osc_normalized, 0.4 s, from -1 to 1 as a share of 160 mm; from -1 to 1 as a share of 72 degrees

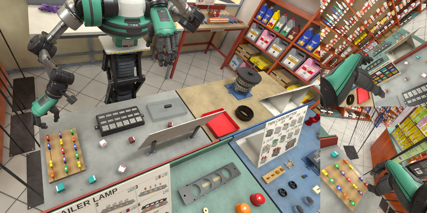R 399 -480 205, -1 0 -100, 29 -96 0, 29, tips 15 25 124, 24 69 125, 6 68 125, -10 40 67, -22 39 60. L 491 -85 554, 0 0 -100, -100 0 0, 96, tips 15 12 123, 21 -106 124, 4 -106 125, -13 -107 122, -28 -104 102. Base. Camera 940 -365 871, -52 43 -74, 45 87 19

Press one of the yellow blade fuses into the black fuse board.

[-0.007, 0.001, -0.595, -0.002, 0.004, -0.191, 0.41, 0.000, 0.000, 0.000, 0.000, 0.000, 0.000, 0.000, 0.000, 0.000, 0.000, 0.000, 0.000, 0.000, 0.000, 0.000, 0.000, 0.000, 0.000, 0.000, 0.000, 0.000, -1.00, 0.000, 0.000, 0.000, 0.000, 0.000, 0.000, 0.000, 0.000, 0.000, 0.000, 0.000, 0.000, 0.000, 0.000, 0.000, 0.000, 0.000, 0.000]
